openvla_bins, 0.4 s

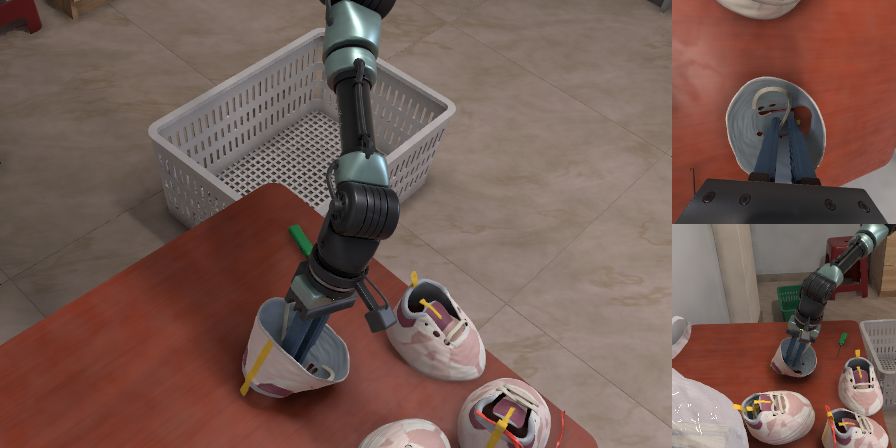R -56 168 1011, -36 75 55, -73 14 -67, 13. Camera 903, 10 -66 -74

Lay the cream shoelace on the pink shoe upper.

130 124 125 128 128 128 50
